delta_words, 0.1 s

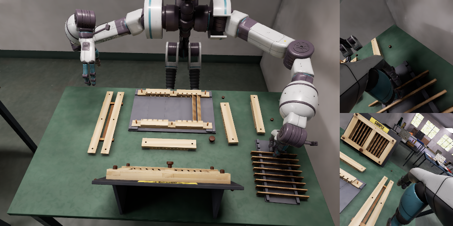R -377 776 921, 0 100 0, -3 0 -100, 119, tips 21 -14 152, 30 130 154, 6 130 155. L 518 1020 611, 0 98 -19, -10 -19 -98, 8, tips 21 -43 153, 33 -72 155, 9 -72 154. Base. Camera 1055, 0 76 65, 100 0 0

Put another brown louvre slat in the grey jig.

R near 1t500500500i500500500m500500500 L right 1 down 10 near 1 tipaway 0t500499500i500500500m500500500 B500500500
